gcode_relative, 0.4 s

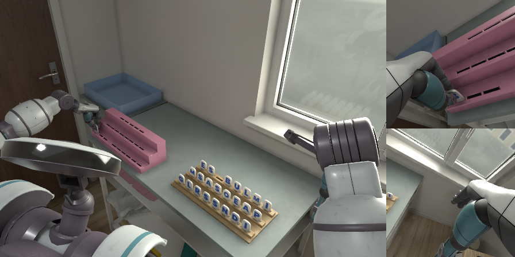R 379 -579 1248, 1 0 -100, 87 -50 1, 119, tips 21 -14 152, 30 130 154, 6 130 155. L 833 563 894, 10 -2 -99, -98 15 -10, 0, tips 21 -49 153, 25 -69 155, 9 -56 78. Camera -183 -473 1738, 77 34 -53, 41 -91 1

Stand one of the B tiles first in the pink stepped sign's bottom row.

T2 G91 G1 X0.1 Y-0.3 Z-5.8 A0.0 B0.0 C0.0 S0.2
T2 M100 (thumb) 0.8 2.0 1.0
T2 M100 (index) -0.5 -1.9 1.3
